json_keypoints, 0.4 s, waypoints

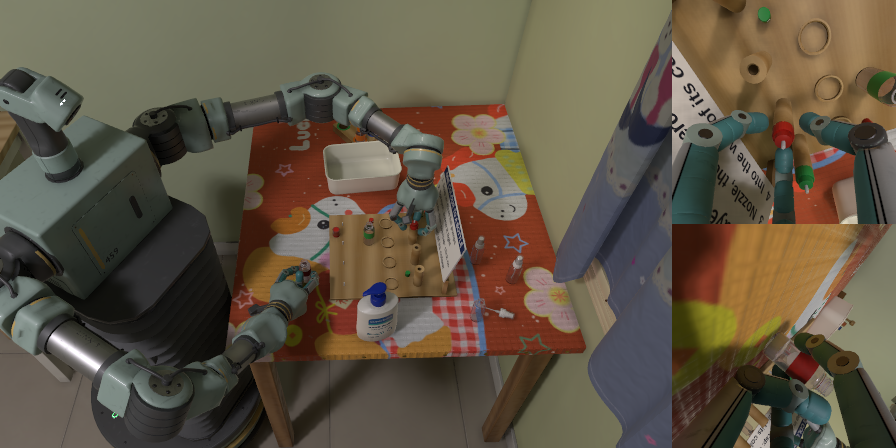R 385 210 23, -16 89 -43, -10 42 90, 30, tips 0 29 103, 20 8 153, -18 6 151. L 567 436 80, 0 0 -100, -80 -60 0, 33, tips 0 25 147, 21 -13 146, -21 -12 147. Base. Camera 828 -375 1102, -32 55 -77, 88 48 -3
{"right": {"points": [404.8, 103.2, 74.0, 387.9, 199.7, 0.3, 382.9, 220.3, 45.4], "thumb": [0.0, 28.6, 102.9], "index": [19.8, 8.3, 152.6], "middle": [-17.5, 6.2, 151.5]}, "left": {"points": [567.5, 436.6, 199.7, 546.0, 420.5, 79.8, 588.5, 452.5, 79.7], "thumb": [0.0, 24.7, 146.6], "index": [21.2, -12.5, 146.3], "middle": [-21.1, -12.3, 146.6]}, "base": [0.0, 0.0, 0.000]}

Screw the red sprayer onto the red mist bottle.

{"right": {"points": [404.6, 103.7, 72.2, 387.0, 202.9, 4.6, 383.6, 217.5, 35.8], "thumb": [0.0, 28.3, 102.3], "index": [1.2, 2.0, 145.4], "middle": [-0.3, 2.2, 145.0]}, "left": {"points": [567.7, 436.8, 199.6, 549.2, 422.9, 79.6, 585.9, 450.5, 79.5], "thumb": [0.0, 20.2, 146.6], "index": [17.7, -10.5, 146.3], "middle": [-17.1, -9.8, 146.6]}}
